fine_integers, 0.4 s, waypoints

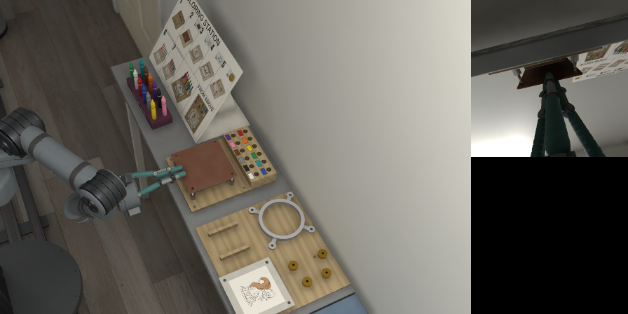R 590 -173 913, 100 0 0, 0 86 -50, 10. Base. Camera 283 -1078 2295, 28 52 -81, 90 -43 4
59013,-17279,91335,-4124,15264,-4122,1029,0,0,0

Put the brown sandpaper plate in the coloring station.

59020,-17283,90314,-4116,15243,-4126,0,0,0,0
